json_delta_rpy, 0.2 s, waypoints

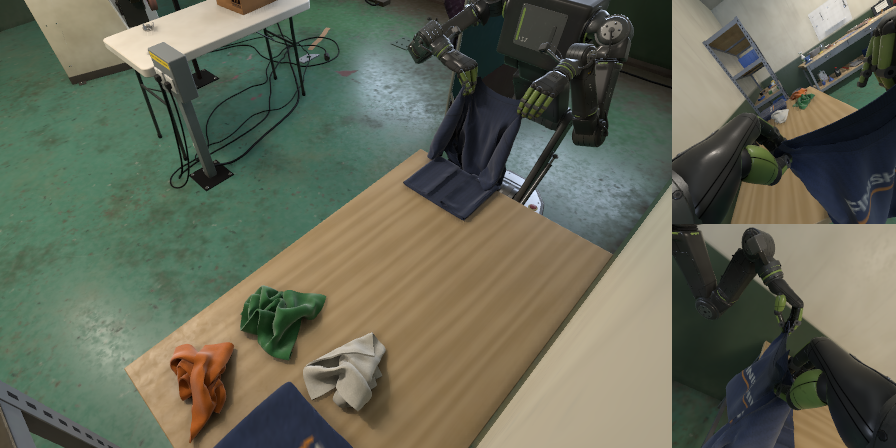R 457 -21 1080, 0 41 -91, 5 91 41, 0, tips 14 40 124, 21 51 126, 4 47 125, -12 47 122, -28 88 110. L 456 174 1084, 43 -14 -89, -90 1 -44, 0, tips 17 -48 121, 21 -59 125, 4 -55 125, -13 -51 122, -27 -53 109. Base. Camera 1605 598 1849, -42 -50 -76, -73 69 -5

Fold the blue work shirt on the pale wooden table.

{"right": {"position": {"x": 0.4, "y": -0.1, "z": -0.1}, "rotation": {"roll": -0.5, "pitch": -0.4, "yaw": 7.5}, "thumb": {"thumb_x": 4.7, "thumb_y": 33.1, "thumb_z": -17.2}, "index": {"index_x": -1.9, "index_y": -20.9, "index_z": -10.2}, "middle": {"middle_x": 1.0, "middle_y": -10.0, "middle_z": -5.8}, "ring": {"ring_x": -0.1, "ring_y": 0.2, "ring_z": 0.1}, "little": {"little_x": 0.2, "little_y": 0.7, "little_z": 0.1}}, "left": {"position": {"x": -0.1, "y": 0.3, "z": 0.2}, "rotation": {"roll": -0.1, "pitch": 0.0, "yaw": 0.0}, "thumb": {"thumb_x": 2.1, "thumb_y": -20.5, "thumb_z": -11.9}, "index": {"index_x": -1.1, "index_y": 17.8, "index_z": -7.4}, "middle": {"middle_x": 0.8, "middle_y": 9.5, "middle_z": -5.1}, "ring": {"ring_x": 0.0, "ring_y": 0.1, "ring_z": 0.0}, "little": {"little_x": 0.1, "little_y": 0.0, "little_z": 0.0}}, "base": {"forward": -0.1, "left": 0.0, "turn_left": 0.0}}
